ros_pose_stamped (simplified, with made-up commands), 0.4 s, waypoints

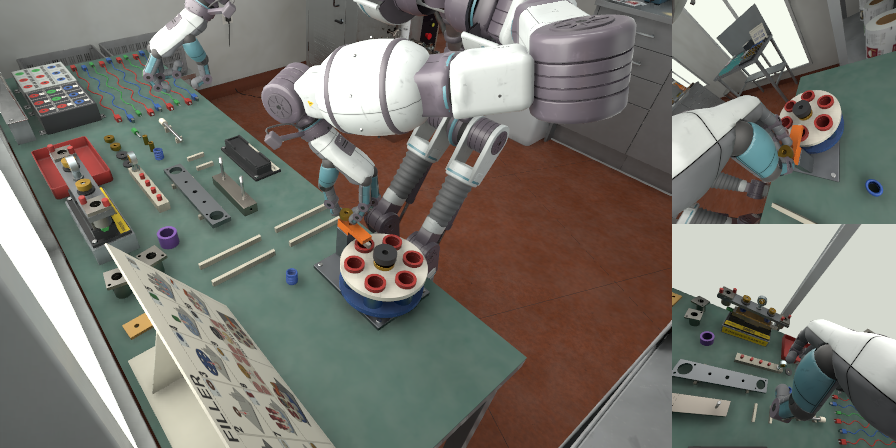R 682 -220 246, 0 0 -100, 97 -26 0, 26, tips 24 26 134, 25 90 136, 9 54 93. L 562 240 134, 0 0 -100, 59 -81 0, 18, tips 22 -37 153, 34 -76 155, 9 -75 155. Base. Camera 1019 753 710, -48 -57 -67, -78 62 3
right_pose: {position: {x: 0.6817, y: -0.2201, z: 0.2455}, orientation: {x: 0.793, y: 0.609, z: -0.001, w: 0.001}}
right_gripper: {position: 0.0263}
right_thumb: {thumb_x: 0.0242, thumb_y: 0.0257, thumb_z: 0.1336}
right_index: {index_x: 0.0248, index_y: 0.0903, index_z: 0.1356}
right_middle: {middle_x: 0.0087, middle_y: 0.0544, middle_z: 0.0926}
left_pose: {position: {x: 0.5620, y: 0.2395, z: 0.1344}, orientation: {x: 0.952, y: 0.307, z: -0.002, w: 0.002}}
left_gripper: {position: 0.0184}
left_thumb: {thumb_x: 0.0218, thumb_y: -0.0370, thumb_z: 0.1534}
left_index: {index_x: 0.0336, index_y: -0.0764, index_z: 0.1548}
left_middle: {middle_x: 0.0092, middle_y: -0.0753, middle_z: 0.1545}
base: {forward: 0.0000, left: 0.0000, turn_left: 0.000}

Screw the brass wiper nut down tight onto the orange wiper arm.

right_pose: {position: {x: 0.6820, y: -0.2203, z: 0.2450}, orientation: {x: 0.793, y: 0.609, z: -0.001, w: 0.000}}
right_gripper: {position: 0.0259}
right_thumb: {thumb_x: 0.0242, thumb_y: 0.0261, thumb_z: 0.1336}
right_index: {index_x: 0.0248, index_y: 0.0901, index_z: 0.1348}
right_middle: {middle_x: 0.0087, middle_y: 0.0547, middle_z: 0.0923}
left_pose: {position: {x: 0.5630, y: 0.2389, z: 0.1344}, orientation: {x: 0.933, y: 0.360, z: -0.006, w: -0.015}}
left_gripper: {position: 0.0213}
left_thumb: {thumb_x: 0.0216, thumb_y: -0.0352, thumb_z: 0.1535}
left_index: {index_x: 0.0337, index_y: -0.0783, index_z: 0.1547}
left_middle: {middle_x: 0.0092, middle_y: -0.0763, middle_z: 0.1545}
base: {forward: 0.0000, left: -0.0001, turn_left: 0.000}
